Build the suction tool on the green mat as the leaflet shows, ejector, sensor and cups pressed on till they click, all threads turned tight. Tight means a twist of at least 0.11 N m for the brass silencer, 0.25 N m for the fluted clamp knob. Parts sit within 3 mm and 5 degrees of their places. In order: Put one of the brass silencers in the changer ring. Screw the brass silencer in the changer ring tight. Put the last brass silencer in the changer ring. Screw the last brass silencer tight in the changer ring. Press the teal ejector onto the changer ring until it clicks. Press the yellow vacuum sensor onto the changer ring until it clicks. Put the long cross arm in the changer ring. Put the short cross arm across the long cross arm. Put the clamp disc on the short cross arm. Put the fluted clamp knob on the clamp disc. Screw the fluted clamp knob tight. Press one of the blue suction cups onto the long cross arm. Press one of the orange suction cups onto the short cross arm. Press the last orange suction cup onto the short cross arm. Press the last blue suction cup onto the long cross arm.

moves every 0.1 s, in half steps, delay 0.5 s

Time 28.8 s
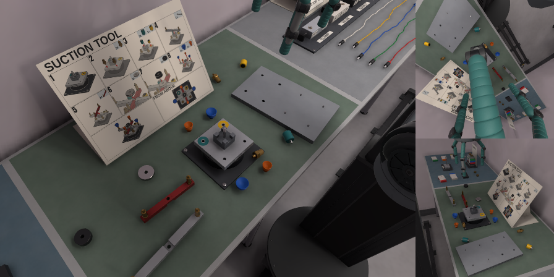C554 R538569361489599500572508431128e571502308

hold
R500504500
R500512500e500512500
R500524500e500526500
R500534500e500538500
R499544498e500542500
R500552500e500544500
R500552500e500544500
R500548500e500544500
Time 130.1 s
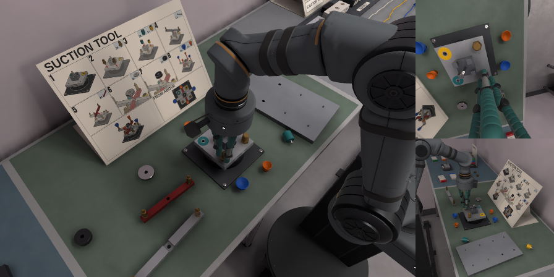C554 R514645343500600500595500468016e558550311

R500500500498508501500
hold
R499500498500502500500
hold
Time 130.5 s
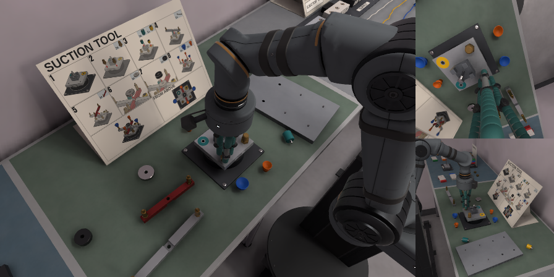C554 R514645343500600501586500448015e558551310

hold
R500500500500500500510
R500500500500500500508
hold
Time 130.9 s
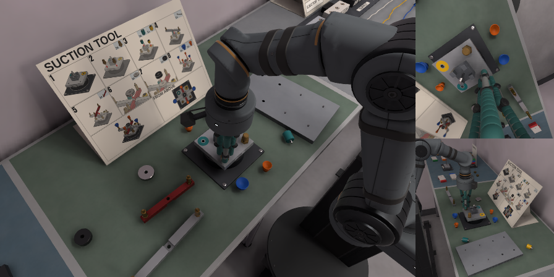C554 R514645343500600500583500444015e558551310

R500500500
hold
hold
R500492500
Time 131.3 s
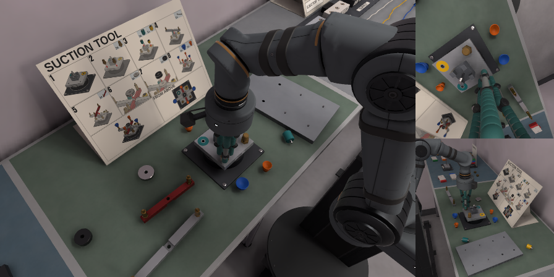C554 R514645343500600500583500444018e558551310

R502482501
R509470504498500501500
R519462509496496499500
R539466520493492498500
R559476531489488497538
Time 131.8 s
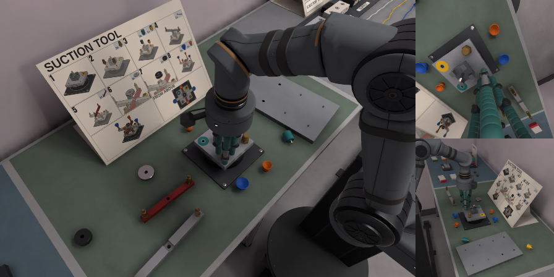C554 R514645343500600500583500444023e558551310

R580488540485484498500
R592498547482482497500
R597502547482482497500
R597502547480480497500
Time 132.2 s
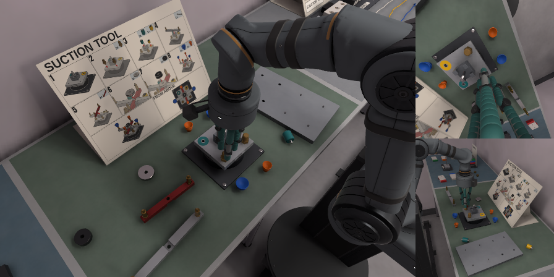C554 R517638344500600499584499446023e562549310

R597506547480480497500
R594514546482482497500
R582530539484486496500
R565544531487488498500
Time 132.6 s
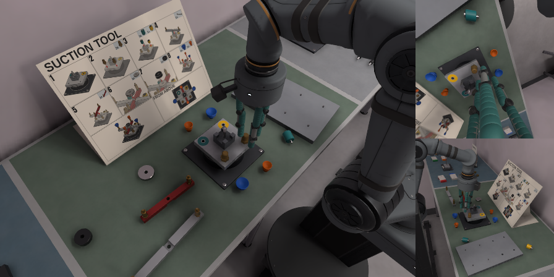C554 R535636353502599488590493456042e567548317

R545552518491490498500
R527552509
R513538502
R504522499
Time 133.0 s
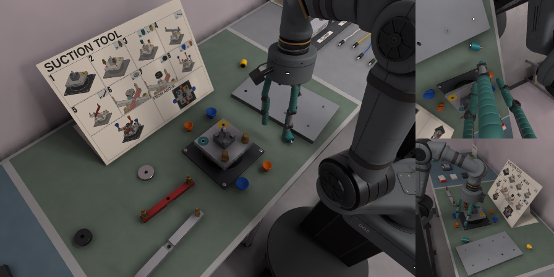C554 R557639364506596474595487472061e569549331

R500510500
hold
hold
hold
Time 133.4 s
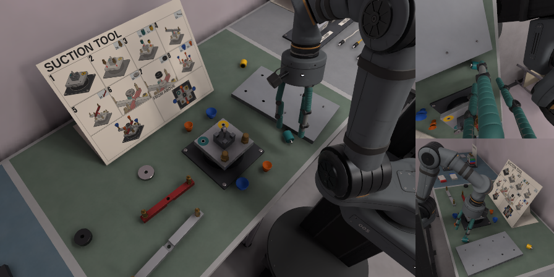C554 R563649367508595470596485477061e569551339

hold
R499506498500500500483
R501514498
R503524495
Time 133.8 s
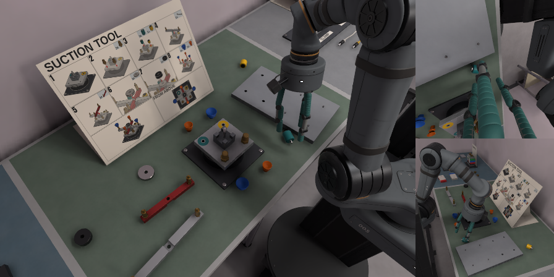C554 R563651367508595471596485476061e569551339

R502532493498502501500
R502530493
R502526493
R501518496
R501512498
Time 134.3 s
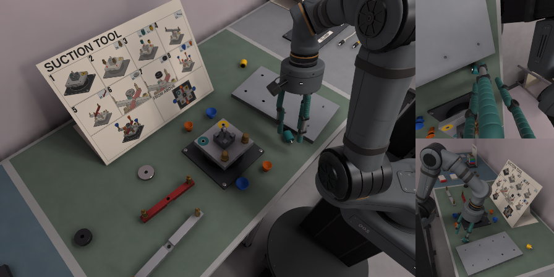C554 R564653366508595471596485476047e569551340

hold
hold
hold
R500500500500500500460
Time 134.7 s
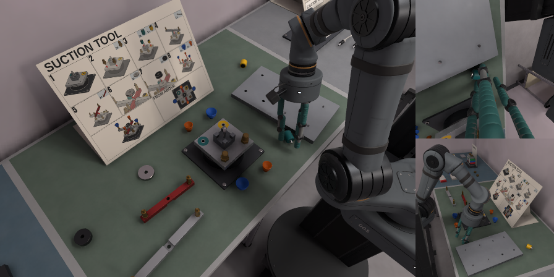C554 R564659365507595470596485476044e568553343

R500500500500500500460
R500500500500500500460
R500500500500500500464
hold
hold
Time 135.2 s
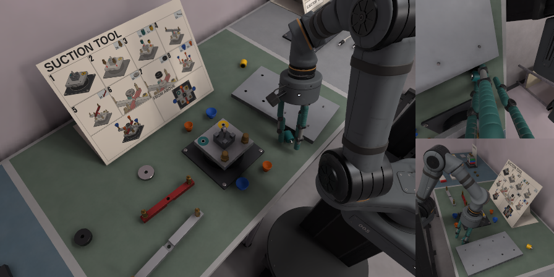C554 R564660365507595470596485476044e568553343

hold
hold
hold
hold
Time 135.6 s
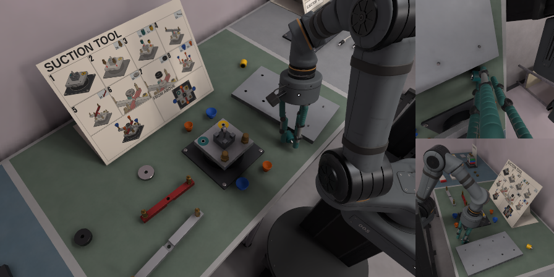C554 R564660365507595470596485476030e568553343

R498496501502502499500
R496490501502504499500
R490486503502514499500
R481486507502530499500
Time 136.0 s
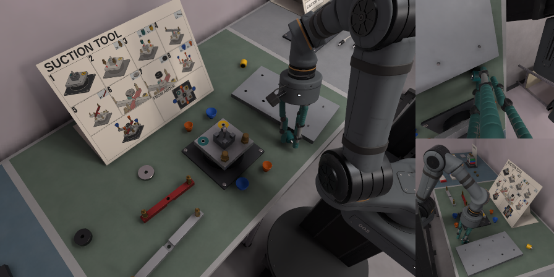C554 R564660365507595470596485476029e568553343

R470488513502550501500
R461492517502564501500
R454496519501574502500
R452500520498576501500
R457504518498566501500
